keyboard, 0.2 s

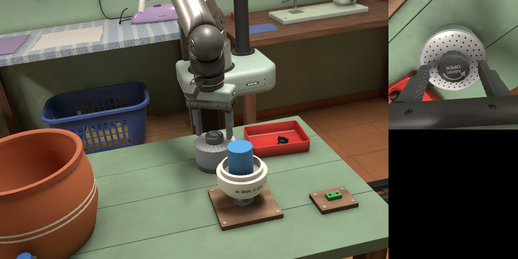R 1 461 843, 0 100 0, -92 0 39, 68. Camera 551, -5 47 88, 99 10 0

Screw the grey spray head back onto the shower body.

> f9
